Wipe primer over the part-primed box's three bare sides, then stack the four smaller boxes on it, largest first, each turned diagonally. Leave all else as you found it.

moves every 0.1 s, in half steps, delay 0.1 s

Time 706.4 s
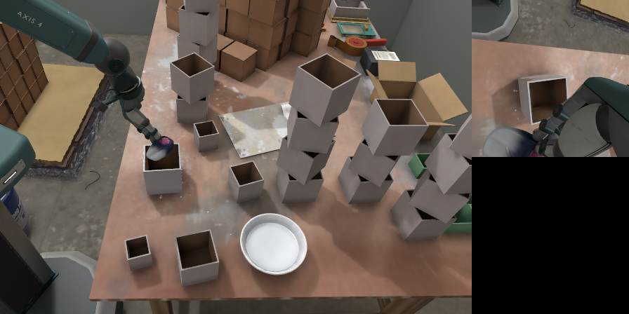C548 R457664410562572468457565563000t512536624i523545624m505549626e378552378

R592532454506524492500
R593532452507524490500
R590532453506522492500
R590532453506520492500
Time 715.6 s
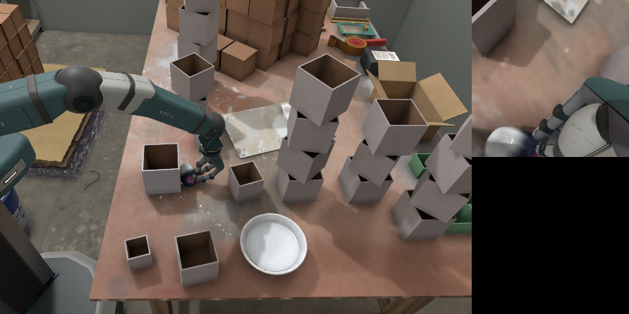C548 R482724430441580487578560517000t512536624i523545624m505549626e423617397

R482490495
R487532498500500500500
R493546500
R495538504
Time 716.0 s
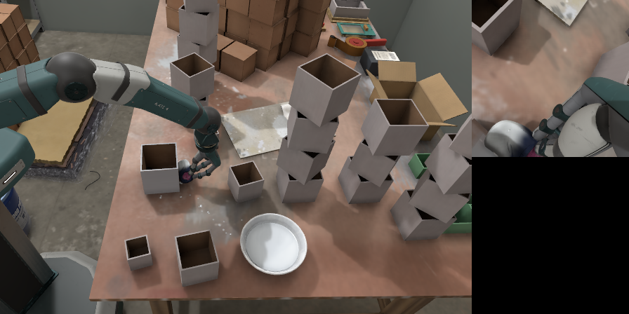C548 R478722429441580487578560518000t512536624i523545624m505549626e422611397

R494526523
R492522540
R498512535
R508500517
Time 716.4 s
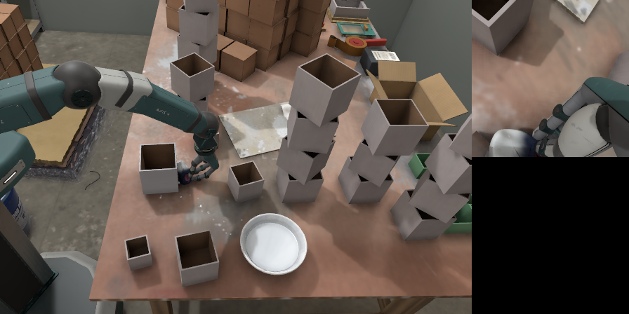C548 R477728434441580487578560518000t512536624i523545624m505549626e422618400

R514478505
R513458499
R499446494
R484452491
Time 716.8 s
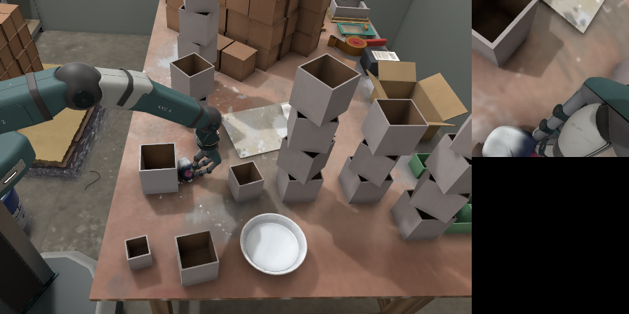C548 R479724436441580487578560517000t512536624i523545624m505549626e421618400

R480490494
R487530498
R493546500
R496538502
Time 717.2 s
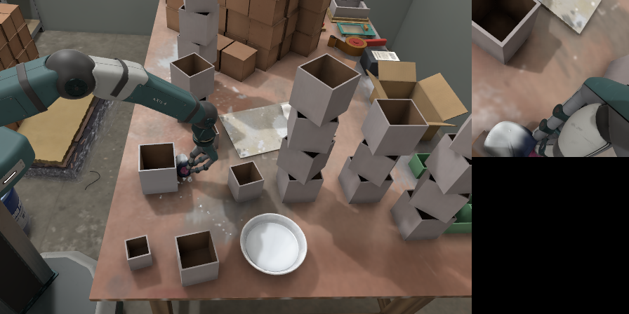C548 R476722435442580487578560518000t512536624i523545624m505549626e420612400

R493528522
R489520541
R496512534
R508500517
